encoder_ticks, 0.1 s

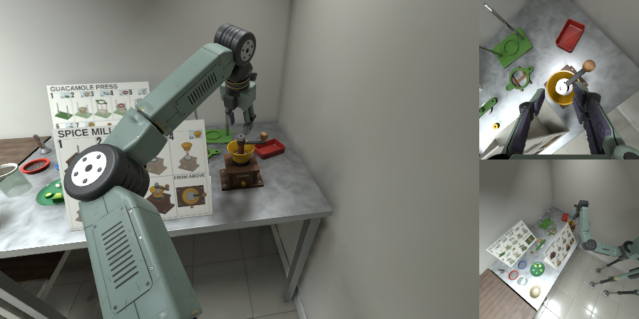R joints -35 102 64 83 93 100 -10, 832 -84 244, 34 -9 -94, -61 -78 -15, 50. Torso joints 618. Base. Head -7 37. Camera 242 -10 543, 80 -10 -60, -12 -99 0
1652,3208,2777,2995,3108,3187,1936,50,618,0,0,2048,1968,2464

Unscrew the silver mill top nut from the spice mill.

1722,3243,2837,2846,3038,3241,2096,44,619,0,0,2048,1968,2464
